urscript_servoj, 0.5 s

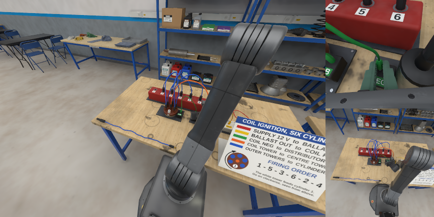R joints 17 35 116 119 31 -148, 508 4 70, 74 25 -62, 34 -94 2, 11. Torso joints 453. Base. Head 22 44. Camera -93 30 658, 67 26 -70, 37 -93 0
servoj([0.2899, 0.6045, 2.0277, 2.0777, 0.5440, -2.5905])
rq_move(230)
set_torso([0.453])
set_base([0.000, 0.000, 0.0000])
set_head([0.3770, 0.7720])

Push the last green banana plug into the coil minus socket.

servoj([0.3050, 0.6769, 2.0355, 2.1623, 0.5913, -2.7073])
rq_move(255)
set_base([0.000, 0.000, 0.0004])
